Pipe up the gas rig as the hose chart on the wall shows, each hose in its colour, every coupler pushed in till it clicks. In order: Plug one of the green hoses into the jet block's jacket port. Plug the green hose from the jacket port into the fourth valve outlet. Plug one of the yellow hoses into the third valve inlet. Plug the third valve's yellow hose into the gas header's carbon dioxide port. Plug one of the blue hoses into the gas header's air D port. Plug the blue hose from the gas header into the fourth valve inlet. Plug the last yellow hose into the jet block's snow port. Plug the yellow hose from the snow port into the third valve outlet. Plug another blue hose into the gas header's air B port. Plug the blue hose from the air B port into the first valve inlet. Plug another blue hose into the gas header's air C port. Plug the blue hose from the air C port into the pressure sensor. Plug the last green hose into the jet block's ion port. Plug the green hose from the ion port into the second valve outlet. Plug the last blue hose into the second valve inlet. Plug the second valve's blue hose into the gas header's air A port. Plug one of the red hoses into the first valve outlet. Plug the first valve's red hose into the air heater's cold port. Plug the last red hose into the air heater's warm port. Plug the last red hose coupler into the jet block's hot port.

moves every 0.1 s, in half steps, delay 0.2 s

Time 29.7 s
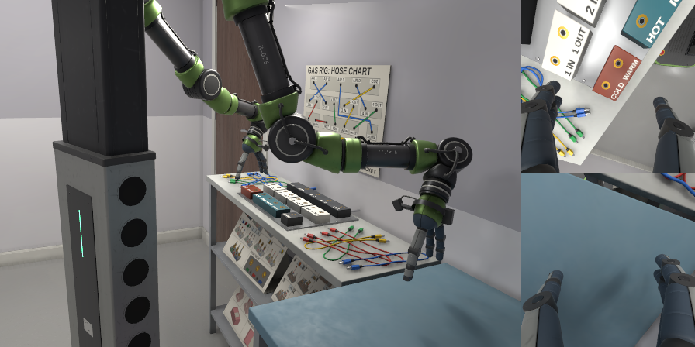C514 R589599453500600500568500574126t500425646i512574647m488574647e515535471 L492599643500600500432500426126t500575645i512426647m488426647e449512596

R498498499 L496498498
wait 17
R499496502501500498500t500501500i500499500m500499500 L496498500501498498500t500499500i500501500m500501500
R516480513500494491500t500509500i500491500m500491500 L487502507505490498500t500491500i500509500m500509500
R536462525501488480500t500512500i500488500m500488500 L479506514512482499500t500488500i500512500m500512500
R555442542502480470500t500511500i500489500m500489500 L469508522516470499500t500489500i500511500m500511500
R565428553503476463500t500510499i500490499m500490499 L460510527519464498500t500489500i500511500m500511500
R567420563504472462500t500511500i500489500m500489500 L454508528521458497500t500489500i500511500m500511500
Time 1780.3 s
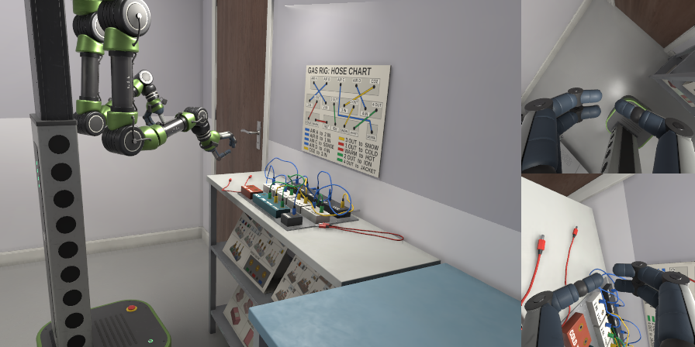C514 R470582677573537557538408509013t500484629i512515630m488515630e388557576 L373570737491594533587524456016t500517630i512484631m488484630e324557662

R495518518470448467500
R496520521469448468500
R496520521469446468500
R498522521468446470500
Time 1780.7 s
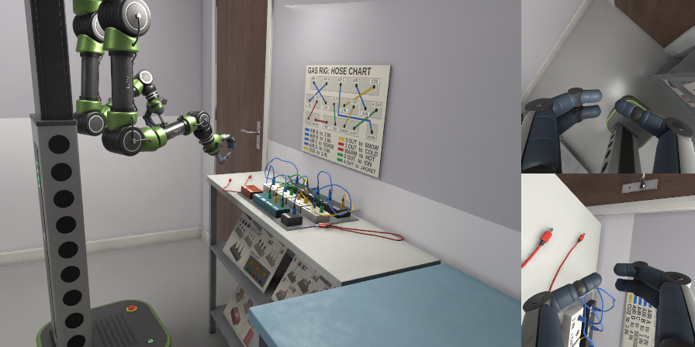C514 R469585680560534572514407533015t500483630i512516630m488516630e388557576 L373570737491594533587524456016t500517630i512484631m488484630e324557662

R499524520468446470500
R499526520466448469500
R498530521466448469500
R498532521466448469500
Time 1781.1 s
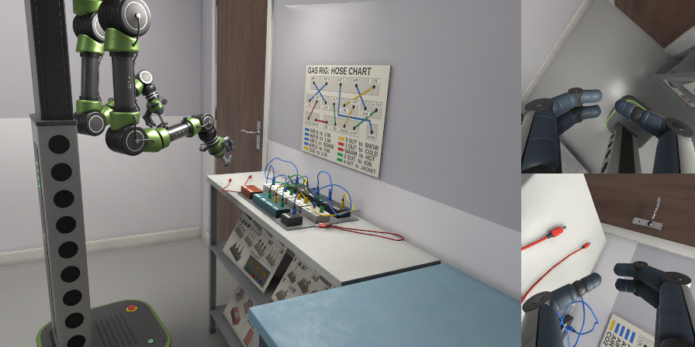C514 R469589684543539581485414549016t500483629i512516630m488516630e390558579 L373570737491594533587524456016t500517630i512484631m488484630e324557662

R500534522465446471500
R500536522465446471500
R500538522464448473500
R500542522464448473500
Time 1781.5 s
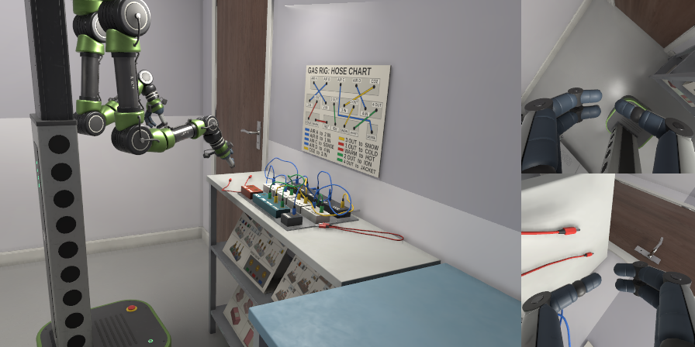C514 R468595689523551583452432555016t500483629i512516630m488516630e394558585 L373570737491594533587524456016t500517630i512484631m488484630e324557662

R499546520464448473500
R499554520463448472500
R498562517464450473500
R499562515469458477500
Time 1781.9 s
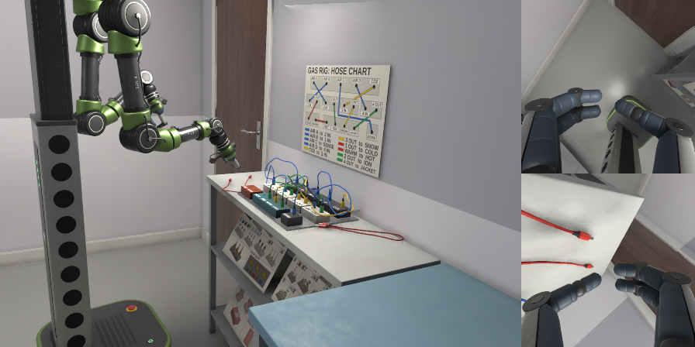C514 R468601692509563577430449550016t500483629i512516630m488516630e398557589 L373570737491594533587524456016t500517630i512484631m488484630e324557662

R499556511475466483500
R498538504484480487500
R500518500492490494500
R499506497
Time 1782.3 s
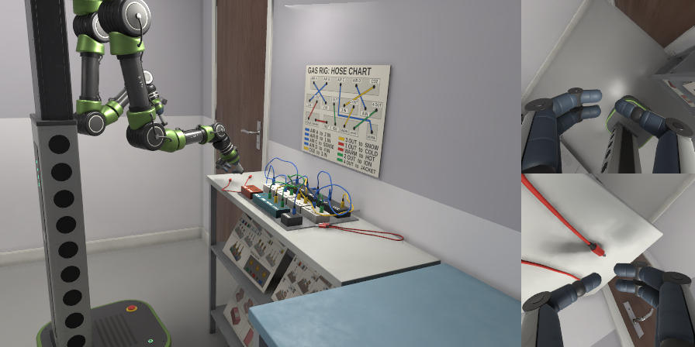C514 R468612695500576565413468537016t500483629i512516630m488516630e402556595 L373570737491594533587524456016t500517630i512484631m488484630e324557662

hold
hold
hold
R498508499
R496518498
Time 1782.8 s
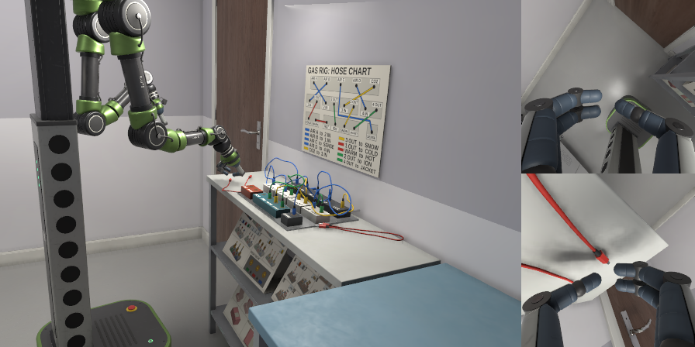C514 R468614695499578563411471535016t500483629i512516630m488516630e402556596 L373570737491594533587524456016t500517630i512484631m488484630e324557662

R495526497
R496526498
R496522498
R498518499
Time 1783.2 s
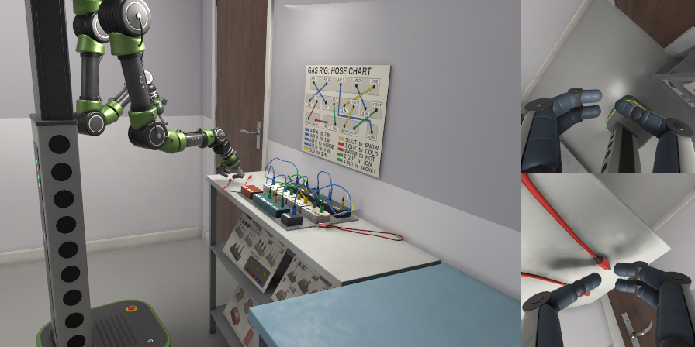C514 R467617695499578563411471535016t500483629i512516630m488516630e402556596 L373570737491594533587524456016t500517630i512484631m488484630e324557662

R498510499
hold
hold
hold
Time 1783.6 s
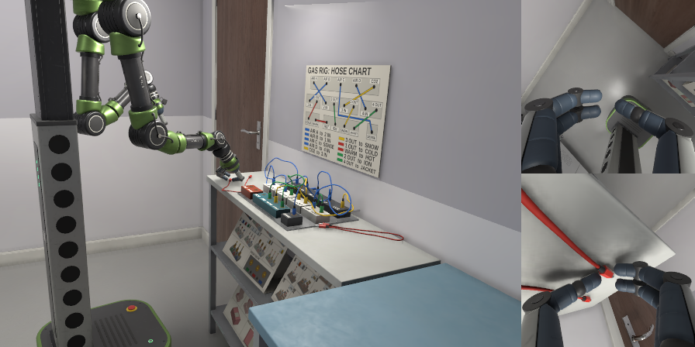C514 R467620695499578563411471535016t500483629i512516630m488516630e403556597 L373570737491594533587524456016t500517630i512484631m488484630e324557662

R501502498501500503500t500505500i500495500m500495500
R501504498500500504500
R504506497501500507500t500505500m500495500
R503506499501500507500t500505500i500495500m500495500
R501506498499500506500t500499500i500500501m500495500
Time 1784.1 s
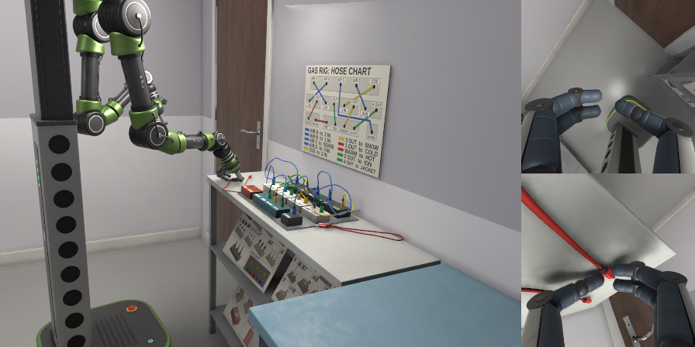C514 R467621695498578563411470535008t500487629i512512630m488512631e403556597 L373570737491594533587524456016t500517630i512484631m488484630e324557662

R501506498500500504500i500499500m500495500
Rm500494500
Rt500502500i500498499m500500499
hold
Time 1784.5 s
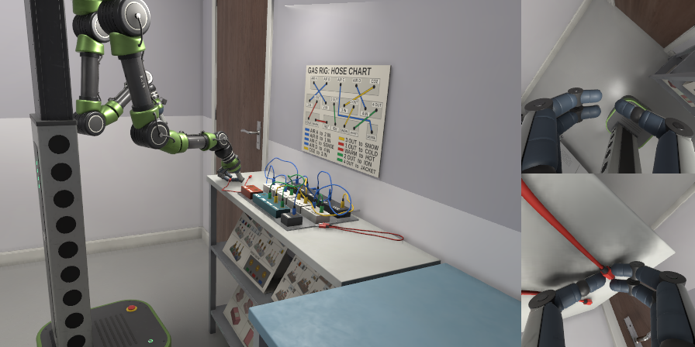C514 R468621695496578563412467534005t500488628i512512631m488508631e404555598 L373570737491594533587524456016t500517630i512484631m488484630e324557662

hold
hold
Rm500499499
hold
hold
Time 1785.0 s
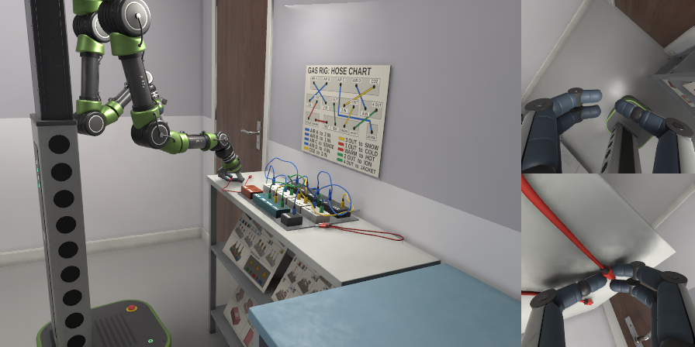C514 R468621695495577563412467534004t500490628i512513630m488508630e404555598 L373570737491594533587524456016t500517630i512484631m488484630e324557662

Rt500503499i500495499m500497499
Rt500507496i500492497m500495497
Rt500509495i500490496m500493496
R497504496t500508495
Ri500489495
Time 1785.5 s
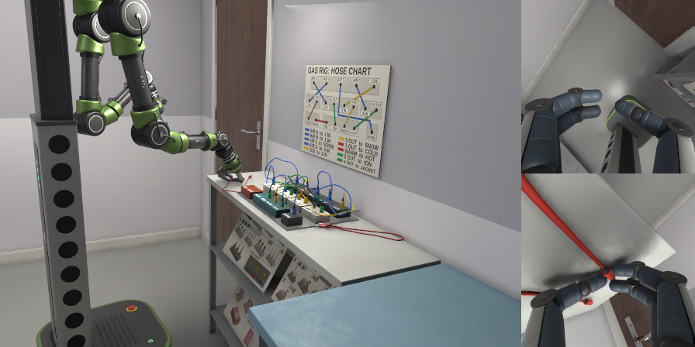C514 R468621695495577563412467534001t500491628i512513630m488507630e404555598 L373570737491594533587524456016t500517630i512484631m488484630e324557662

Ri500490496
R497496496m500498500
R497486496t500506497i500489495m500498499
R497478496
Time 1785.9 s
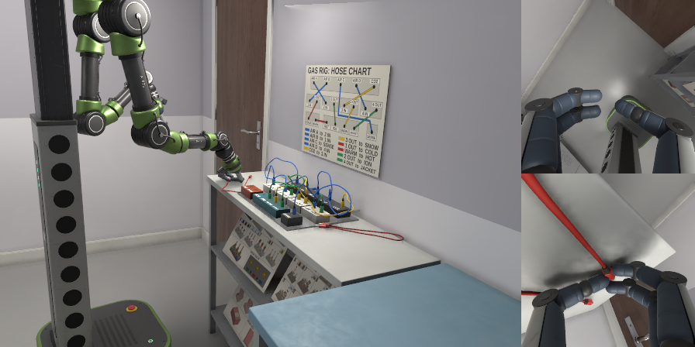C514 R468621695495577563412467534000t500493626i512513630m488503627e404555598 L373570737491594533587524456016t500517630i512484631m488484630e324557662

R498470499t500503500i500491495m500499500
R498472499t500500501i500493496m500502501
R498476499
R498482499
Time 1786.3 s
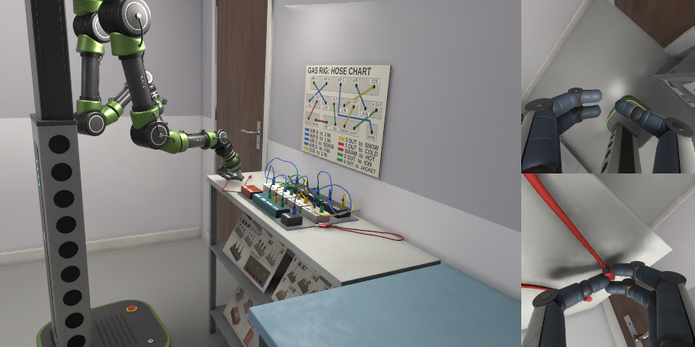C514 R468619695495578563412467535000t500493627i512513631m488502628e404555597 L373570737491594533587524456016t500517630i512484631m488484630e324557662

Rt500502499
hold
hold
hold
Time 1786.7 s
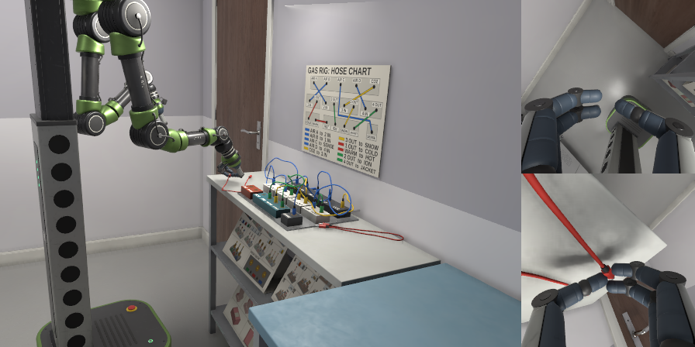C514 R468616695495578563412467535000t500491629i512512631m488504629e403556597 L373570737491594533587524456016t500517630i512484631m488484630e324557662

R488498492499494497500
R477500484501488494500
R461502476501478489500
R451506468503470486500
R450508470504464484500
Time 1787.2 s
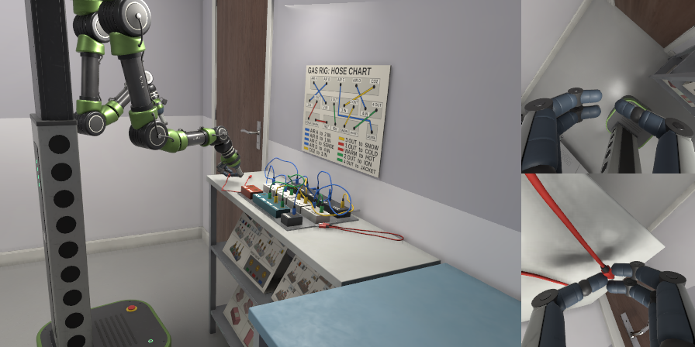C514 R466615693494578563410468531000t500491629i512512631m488504629e401556594 L373570737491594533587524456016t500517630i512484631m488484630e324557662

R454510472502462483500
R463514476502462483500
R469514482502464483500
R478514486503468486500
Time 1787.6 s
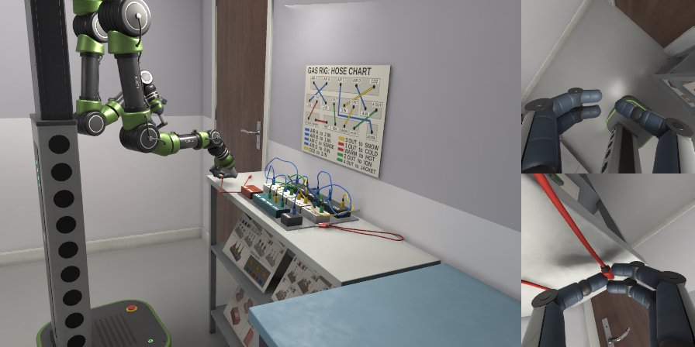C514 R458617689489578562404477512000t500491629i512512631m488504629e396557587 L373570737491594533587524456016t500517630i512484631m488484630e324557662

R485514490502472487500
R492510494502482492500
R495510497
hold
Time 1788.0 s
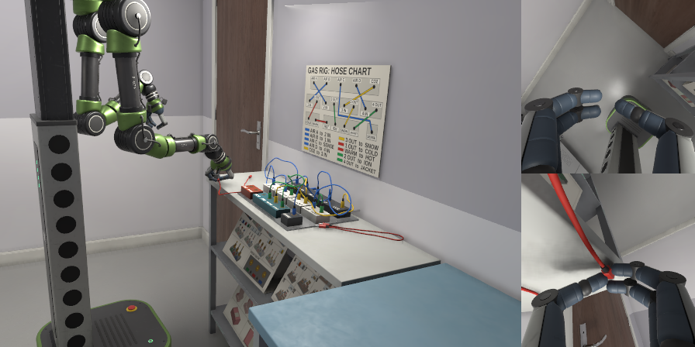C514 R454619687485578560401484496000t500491629i512512631m488504629e394558585 L373570737491594533587524456016t500517630i512484631m488484630e324557662

hold
hold
hold
Rt500501500i500496498
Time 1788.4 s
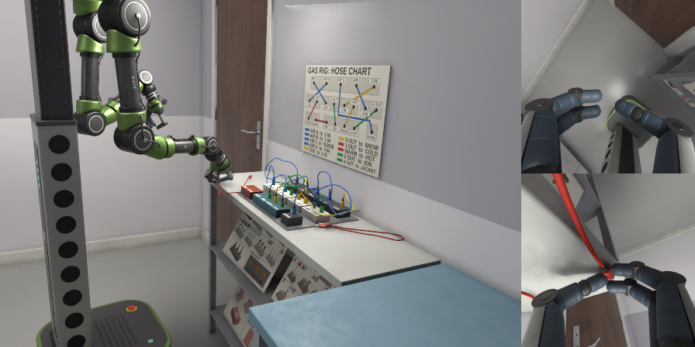C514 R454621687484578560401485492000t500491629i512512631m488504629e394558584 L373570737491594533587524456016t500517630i512484631m488484630e324557662

Rt500501500i500499500
Rt500498500i500502500m500502500
Rt500497500i500503500m500503500
Rt500496499i500504499m500505500
hold
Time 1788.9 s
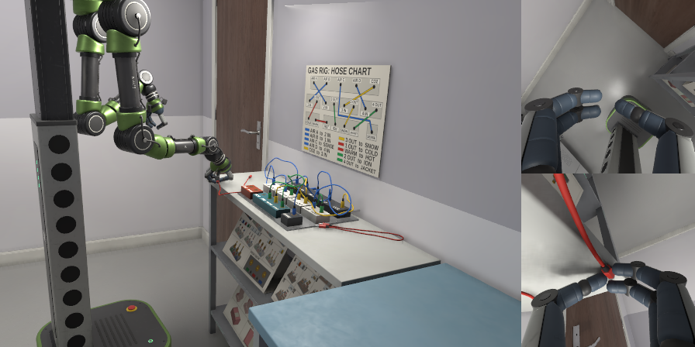C514 R454621687484578560401485492002t500490629i512514631m488505629e394558584 L373570737491594533587524456016t500517630i512484631m488484630e324557662

Rt500497500i500501500m500506501
Rt500498501i500498500m500505502
Ri500498500m500504501
Rm500503501
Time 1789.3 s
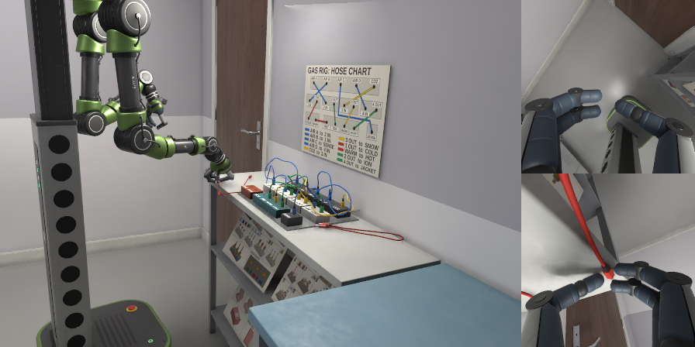C514 R454620687484578560401485492010t500486628i512517631m488511629e394558584 L373570737491594533587524456016t500517630i512484631m488484630e324557662

R499500497
R501502498
R501504498
R501506498
R499506497
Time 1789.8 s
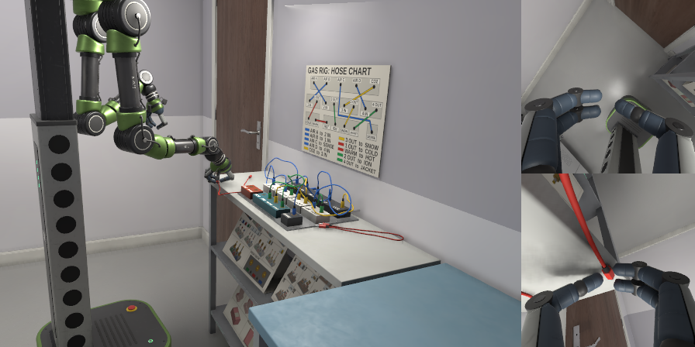C514 R454621687484578560401485492012t500485629i512515631m488514630e394558585 L373570737491594533587524456016t500517630i512484631m488484630e324557662

Rt500499500
hold
Rt500498501
hold
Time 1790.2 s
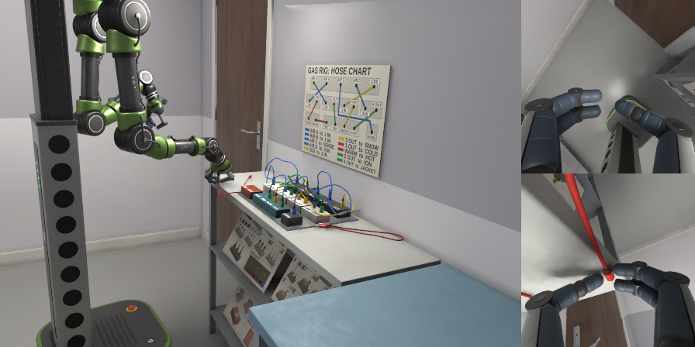C514 R454621687484578560401486492012t500486629i512515631m488514630e394558585 L373570737491594533587524456016t500517630i512484631m488484630e324557662

hold
Rt500503501i500495500m500495500
hold
Rt500504501i500495500
Rt500499500i500499499m500500499
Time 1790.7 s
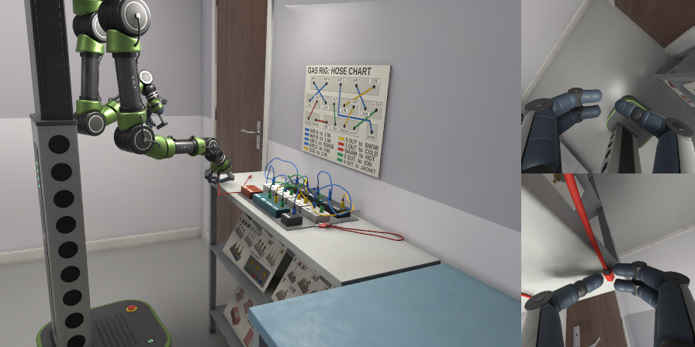C514 R454621687484578560401486492009t500487629i512513631m488512630e394558585 L373570737491594533587524456016t500517630i512484631m488484630e324557662

Rt500501499i500498498m500499499
R498504499
Ri500497499m500498500
hold
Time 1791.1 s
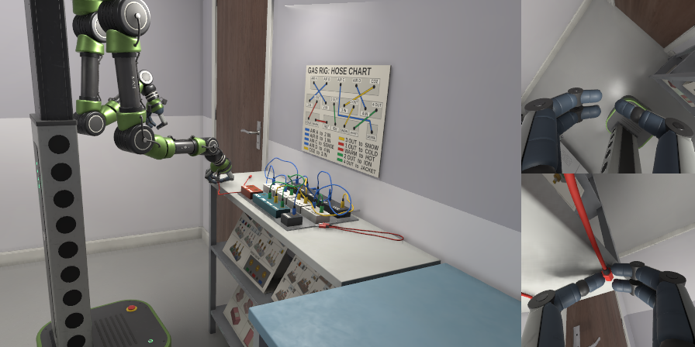C514 R454621687484578560401486492007t500487629i512512631m488512630e394558585 L373570737491594533587524456016t500517630i512484631m488484630e324557662

hold
hold
hold
hold
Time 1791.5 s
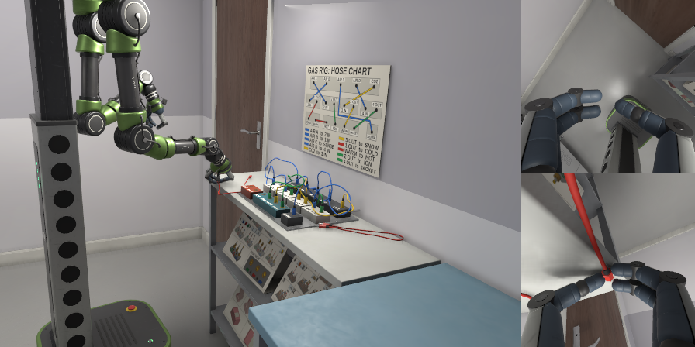C514 R454621687484578560401486492007t500487629i512512631m488511631e394558585 L373570737491594533587524456016t500517630i512484631m488484630e324557662

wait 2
Rt500504498i500496498m500496498
Rt500508496i500493497m500493497
Rt500510494i500491495m500491495
hold
R499494497
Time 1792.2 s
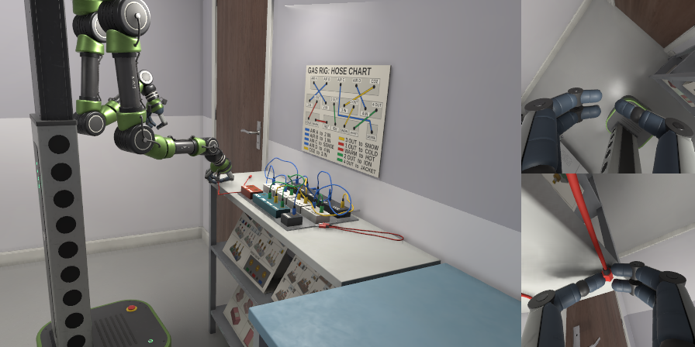C514 R454621687484578560401486492006t500488628i512512631m488511631e394558585 L373570737491594533587524456016t500517630i512484631m488484630e324557662

R501484498t500507496i500490495
R512470504
R524460510t500503500i500492497m500498500
R531458514t500500502i500494498m500503503
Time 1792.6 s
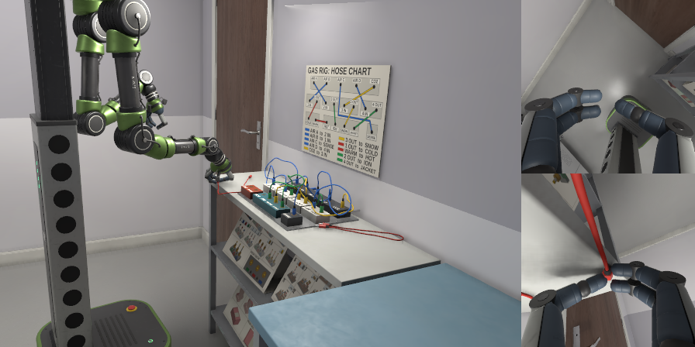C514 R454621687484578560401485492001t500491626i512512631m488507628e394558585 L373570737491594533587524456016t500517630i512484631m488484630e324557662

R529464513i500494497
R521476508t500501500m500503501
Rt500503499i500493497m500499500
hold
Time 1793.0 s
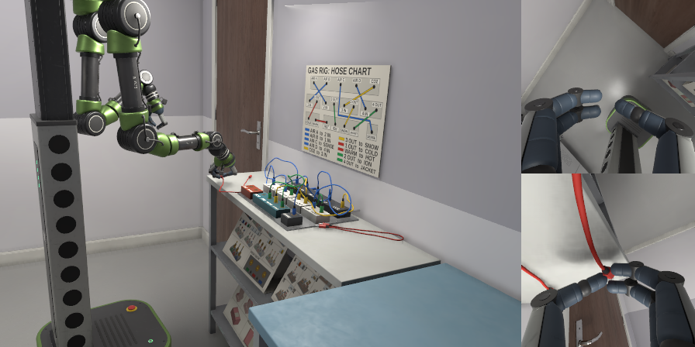C514 R458615689484578560401485492001t500490629i512512631m488506629e396557587 L373570737491594533587524456016t500517630i512484631m488484630e324557662

hold
hold
R499476497502500501500
R501450494503504504500
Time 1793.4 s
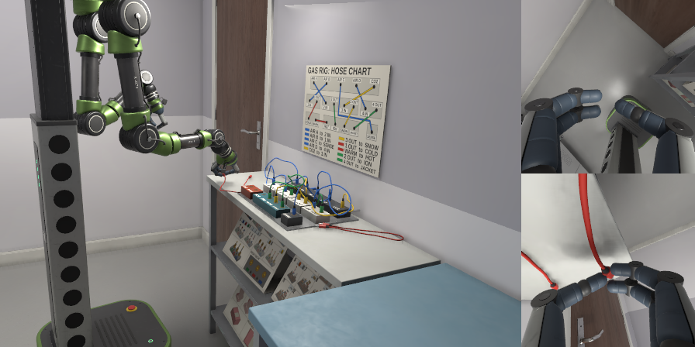C514 R460613689484578560401485492001t500490629i512511632m488505629e397557588 L373570737491594533587524456016t500517630i512484631m488484630e324557662

R506418488507508508500
R512398481512514513500
R520388474517522520500
R523388469522530527500t500504498i500492496
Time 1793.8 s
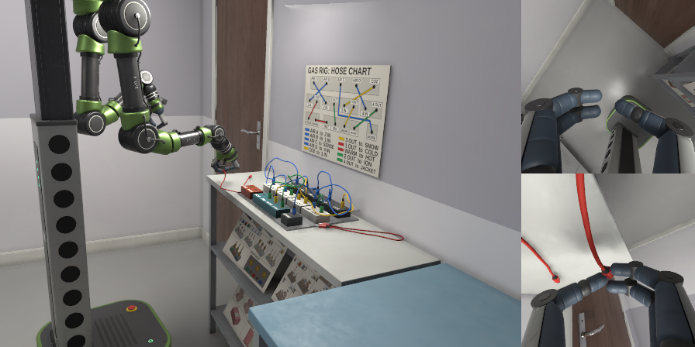C514 R460607689483577561402484494001t500490629i512511632m488505629e397557587 L373570737491594533587524456016t500517630i512484631m488484630e324557662

R524402465526536533500t500505497i500492495m500499499
R525418464530540538500t500506497i500491495m500498499
R525434464532542539500t500507496i500490494
R524444463533544541500t500503498i500492495m500501500
